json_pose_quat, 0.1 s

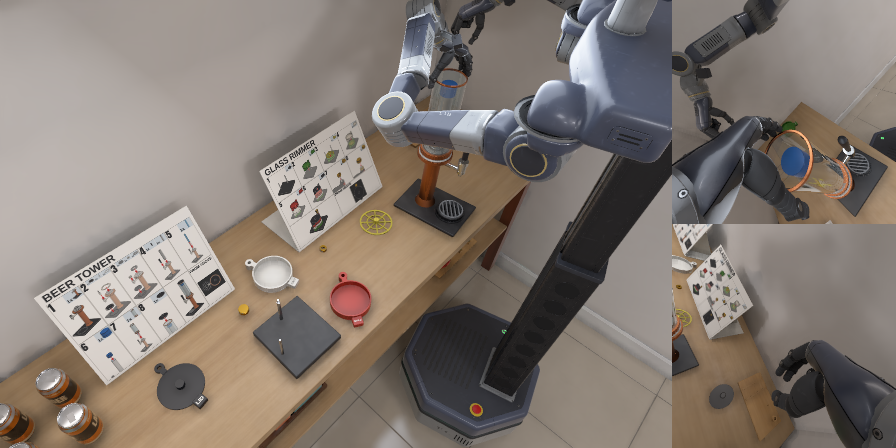R 423 -498 461, 0 0 -100, 94 34 0, 20, tips 15 29 124, 24 65 125, 6 65 125, -10 40 66, -21 39 59. L 371 -194 500, 0 -1 -100, 50 86 -1, 96, tips 15 16 120, 21 -110 122, 4 -110 123, -13 -110 120, -28 -109 99. Base. Camera 84 941 1196, 32 -57 -76, -87 -50 0
{"right": {"position": [0.423, -0.498, 0.461], "rotation": [0.002, -0.574, -0.819, 0.001], "gripper": 0.020, "thumb": [0.015, 0.029, 0.124], "index": [0.024, 0.065, 0.125], "middle": [0.006, 0.065, 0.125], "ring": [-0.010, 0.040, 0.066], "little": [-0.021, 0.039, 0.059]}, "left": {"position": [0.371, -0.194, 0.500], "rotation": [0.001, -0.261, -0.965, 0.004], "gripper": 0.096, "thumb": [0.015, 0.016, 0.120], "index": [0.021, -0.110, 0.122], "middle": [0.004, -0.110, 0.123], "ring": [-0.013, -0.110, 0.120], "little": [-0.028, -0.109, 0.099]}, "base": [0.000, 0.000, 0.000]}

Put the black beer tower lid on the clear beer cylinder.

{"right": {"position": [0.425, -0.496, 0.451], "rotation": [0.003, -0.592, -0.806, 0.000], "gripper": 0.036, "thumb": [0.015, 0.020, 0.124], "index": [0.024, 0.074, 0.125], "middle": [0.006, 0.074, 0.125]}, "left": {"position": [0.372, -0.193, 0.515], "rotation": [0.002, -0.257, -0.966, 0.004], "thumb": [0.015, 0.017, 0.121], "ring": [-0.013, -0.111, 0.120], "little": [-0.029, -0.108, 0.099]}}
